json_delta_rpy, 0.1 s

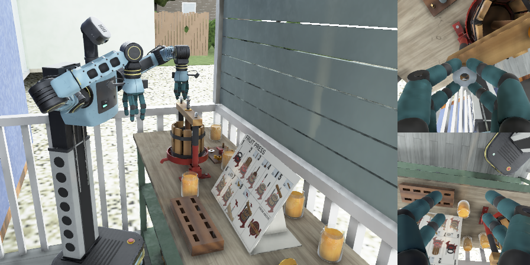R 389 -333 389, 0 0 -100, -62 79 0, 57, tips 19 -37 131, 19 37 132, -19 36 131, -19 -36 131. L 430 183 336, 0 0 -100, 0 -100 0, 5, tips 19 11 130, 19 -10 130, -19 -12 130, -19 14 130. Base. Camera 849 -1420 742, -19 92 -34, 98 21 2

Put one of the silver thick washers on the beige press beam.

{"left": {"position": {"x": -0.6, "y": 0.6, "z": -3.5}, "grip": 0.00}}
